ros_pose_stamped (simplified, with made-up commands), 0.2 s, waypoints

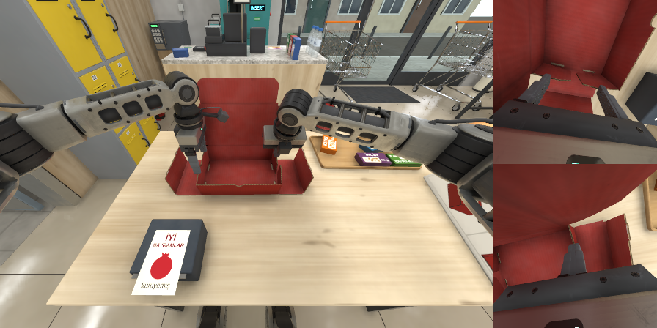R 528 -101 82, 38 1 -93, 1 -100 -1, 0. L 493 143 92, -1 0 -100, -100 0 1, 89. Base. Head 0 45. Camera 119 0 439, 71 0 -71, 0 -100 0
right_pose: {position: {x: 0.5285, y: -0.1007, z: 0.0823}, orientation: {x: -0.982, y: -0.005, z: -0.191, w: 0.004}}
right_gripper: {position: 0.0000}
left_pose: {position: {x: 0.4935, y: 0.1433, z: 0.0916}, orientation: {x: 0.707, y: -0.707, z: -0.002, w: 0.002}}
left_gripper: {position: 0.0891}
base: {forward: 0.0000, left: 0.0000, turn_left: 0.000}
head: {pan: -0.001, tilt: 0.787}

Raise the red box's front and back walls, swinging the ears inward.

right_pose: {position: {x: 0.5291, y: -0.1015, z: 0.0721}, orientation: {x: -0.983, y: -0.005, z: -0.182, w: 0.002}}
right_gripper: {position: 0.0003}
left_pose: {position: {x: 0.4950, y: 0.1416, z: 0.0751}, orientation: {x: 0.711, y: -0.703, z: -0.001, w: -0.002}}
left_gripper: {position: 0.0690}
base: {forward: 0.0000, left: 0.0001, turn_left: 0.000}
head: {pan: -0.009, tilt: 0.785}
